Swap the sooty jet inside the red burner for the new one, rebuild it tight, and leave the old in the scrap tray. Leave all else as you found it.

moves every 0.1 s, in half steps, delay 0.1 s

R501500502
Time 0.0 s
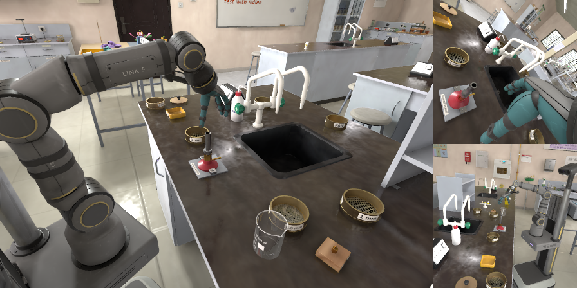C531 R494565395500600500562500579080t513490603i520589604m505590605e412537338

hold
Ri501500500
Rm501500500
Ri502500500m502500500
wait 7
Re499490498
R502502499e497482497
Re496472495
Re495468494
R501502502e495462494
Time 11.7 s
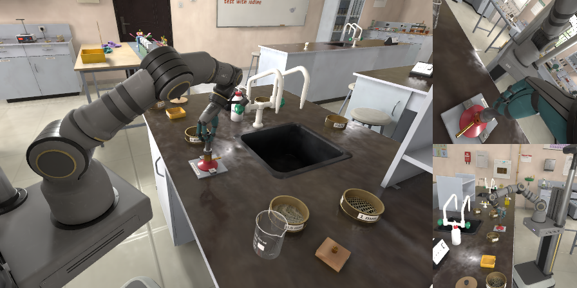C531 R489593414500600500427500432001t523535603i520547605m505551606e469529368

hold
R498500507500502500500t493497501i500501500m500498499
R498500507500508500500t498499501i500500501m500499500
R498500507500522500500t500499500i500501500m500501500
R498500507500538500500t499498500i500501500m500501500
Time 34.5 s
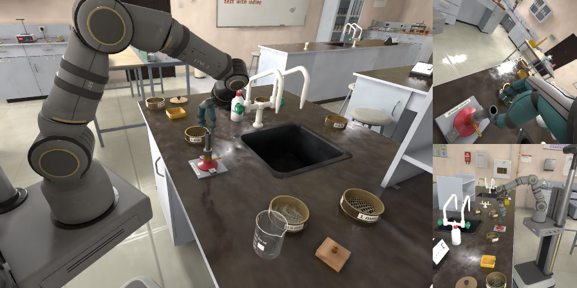C531 R489583416501600499448501585032t513517605i520561606m505562606e444504359

R503500497500644500500
R505502496500636500500
R503502497502620499500
R503500500502600499500
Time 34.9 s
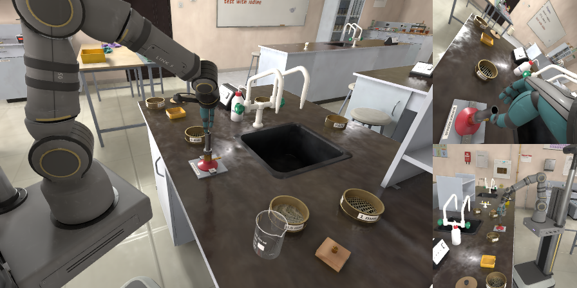C531 R489583416499600498525502597032t513517605i520561606m505562606e427499354

R503498500502584499500
R503498503502576499500
R503498503502574499500
R503498503502574499500
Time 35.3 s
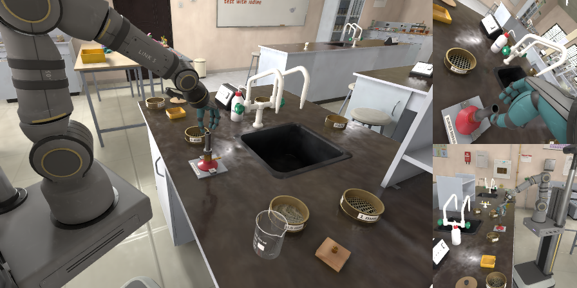C531 R489584415499600498569502572032t513517605i520561606m505562606e420498352

R504498502502576499500
R506498500500578497500
R507498499500592497500
R507498499500614497500
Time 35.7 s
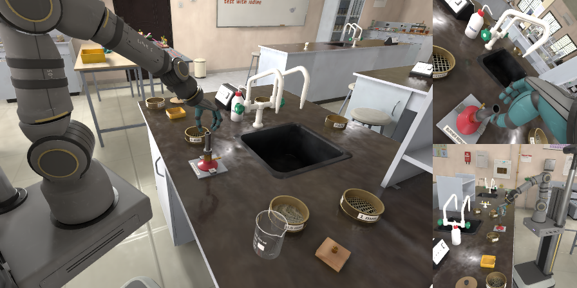C531 R488584416498600499594502534032t513517605i520561606m505562606e421498354

R506498500502632496500
R504498499500644494500e602528553
R502498499499650496500
R500498497497652497500
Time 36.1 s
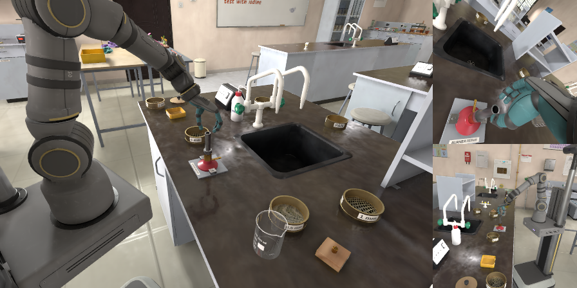C531 R489584416498600501597502475032t513517605i520561606m505562606e430500359

R500500497497652500500
R497502497497652500500
R497502497497650500500
R497502497496650501500e552562559
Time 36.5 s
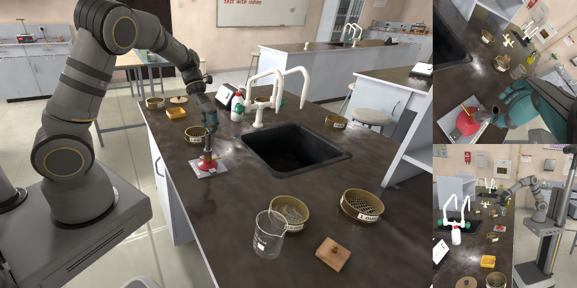C531 R489584416500600502546502411032t513517605i520561606m505562606e445508370

R499506498496624501500e533548548
R500516500497582500500
R500528500e502518524
R500540500e495512522
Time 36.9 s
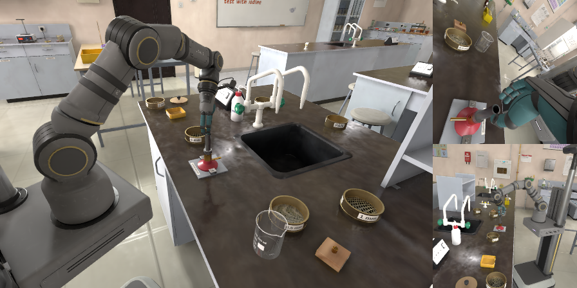C531 R489585415500600500477500403032t513517605i520561606m505562606e452516378

R500542500e493508519
R500542500
R502532499
R502520499
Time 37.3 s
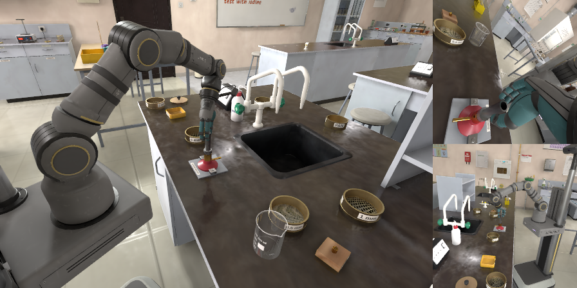C531 R489591415500600500471500404032t513517605i520561606m505562606e451518381

hold
hold
hold
hold
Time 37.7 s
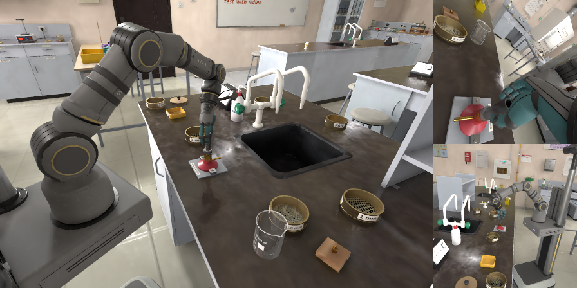C531 R489594415500600500471500404032t513517605i520561606m505562606e452519382

R500498500t500507500i500494500m500494500
Rt500513500i500488500m500488500
R497498500i500488500m500487500
Rt500510497i499495498m500495498
Rt502520491i498492496m499493495
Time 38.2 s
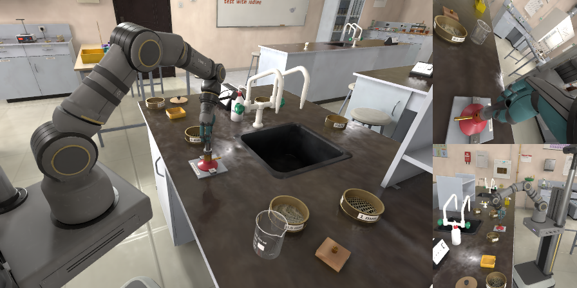C531 R489594415500600500471500404014t513525605i520551606m505551606e452519382

R500500500500498500500t504532483i497486493m499488492
R499498498500484500500t504534482i497485493m499487493
R497496497500468500500i497484494
R497496497501450502500i498483493m500487493
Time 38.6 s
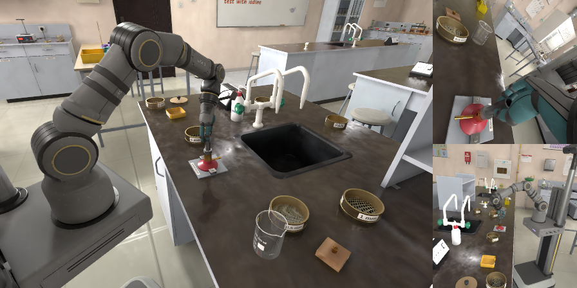C531 R489594416500600500475500403011t514528604i519552605m504551604e451518382

R496496495500436500500t503532483
R498498494500428500500m500487494
R500496494500428500500
R502496496500446500500t497532483m499490495
